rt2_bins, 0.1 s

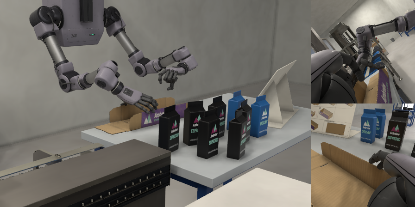R 582 -75 866, -12 54 -83, 94 32 8, 96, tips 15 -38 106, 29 132 105, 5 135 105, -19 133 101, -45 125 82. L 525 166 925, 5 -57 -82, -5 82 -57, 35, tips 15 -11 114, 24 -80 113, 5 -43 74, -11 -40 66, -27 -38 60. Base. Camera 1880 -1417 1354, -65 72 -24, 74 67 3

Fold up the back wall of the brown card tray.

0 128 128 128 128 128 128 0 128 128 128 128 128 128 128 128 128 128 128 128 128 128 128 127 129 119 124 128 129 167 128 132 126 128 125 125 128 127 128 128 128 130 128 128 128 128 128 128
